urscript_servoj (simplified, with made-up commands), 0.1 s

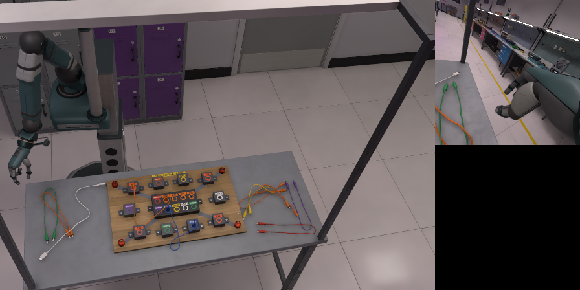R joints -64 25 140 -38 23, 239 439 161, -8 37 -93, 69 70 21, 20, tips 15 23 124, 15 71 125, 7 44 74. Torso joints 744. Base. Camera -269 1647 1846, -15 -62 -77, -99 12 10
servoj([-1.1215, 0.4415, 2.4439, -0.6568, 0.4070])
rq_move(202)
set_thumb([0.015, 0.023, 0.124])
set_index([0.015, 0.071, 0.125])
set_middle([0.007, 0.044, 0.074])
set_torso([0.744])
set_base([0.000, 0.000, 0.0000])

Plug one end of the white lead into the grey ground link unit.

servoj([-1.1274, 0.4399, 2.4459, -0.6575, 0.4094])
set_thumb([0.015, 0.022, 0.124])
set_base([0.025, 0.001, 0.0699])
